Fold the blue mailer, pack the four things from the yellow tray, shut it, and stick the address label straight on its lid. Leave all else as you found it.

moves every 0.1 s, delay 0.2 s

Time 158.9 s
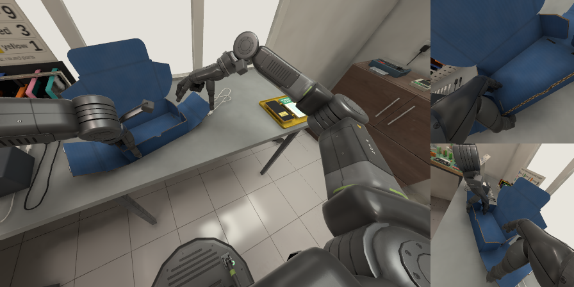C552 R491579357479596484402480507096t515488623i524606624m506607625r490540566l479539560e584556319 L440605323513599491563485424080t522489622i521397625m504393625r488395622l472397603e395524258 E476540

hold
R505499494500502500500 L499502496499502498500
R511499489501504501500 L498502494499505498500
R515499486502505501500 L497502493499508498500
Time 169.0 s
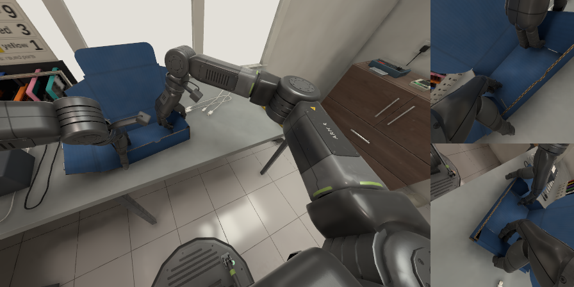C552 R473600354519594528418531452040t515520624i524575625m507574624r490541563l479540557e553550326 L437605318502599483538483409096t510505624i521397625m503392625r489399622l472397603e391524254 E476540

R506501503493498510500
R506501504493498510500
R506500503494499510500
R506499503493499509500
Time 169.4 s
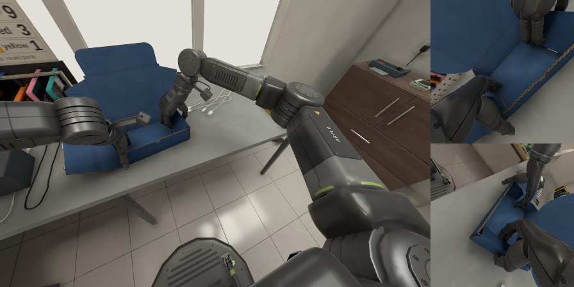C552 R474600355506598520416516448037t515523624i524576626m506575625r490541563l479540557e558554326 L437605318502599483538483409096t510505624i521397625m503392625r489399622l472397603e391524254 E476540

R506499503493499510500
R505499503492498511500t500503499i499494499m500495499
R505499503492498512500
R505500503493498511500t500502500
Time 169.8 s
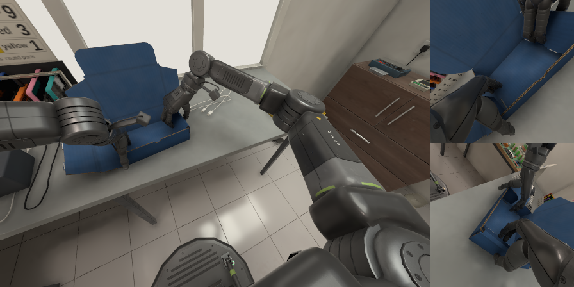C552 R475600355493599512416501446036t516525624i524576626m507575625r490541563l479540557e561558325 L437605318502599483538483409096t510505624i521397625m503392625r489399622l472397603e391523253 E476540

R504502502494499509500i500495500m500496500
R503506502
R503510501t500501500
R502512500502501498500
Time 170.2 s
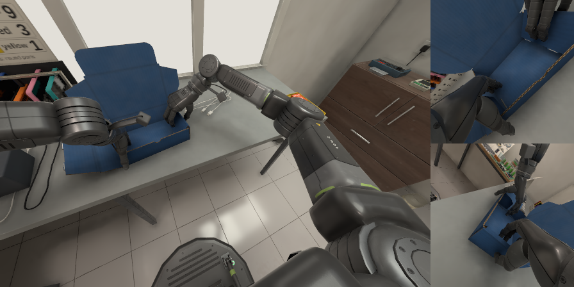C552 R475601355480598503418485445031t516527623i524574625m507572625r490541563l479540557e564563324 L437605318502598483538483409096t510505624i521397625m503392625r489399622l472397603e391523253 E476540

R502514500503501495500e499498501
R502514500 L500503499
hold
hold
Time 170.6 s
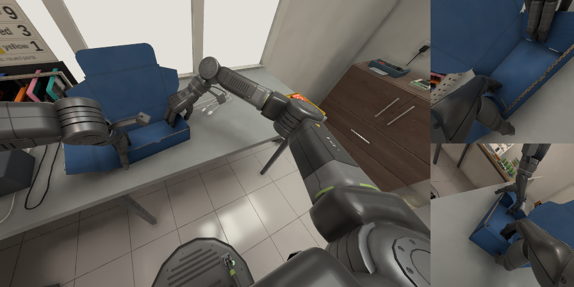C552 R475602356481598506417487445030t516527623i524572626m507571625r490541560l479540556e564564325 L437605319502598483538483409096t510505624i521397625m503391625r489399622l472397603e391524254 E476540

hold
R502510499503501492500
R500508498507502487500
R498506497510503483500
R498503497510503483500
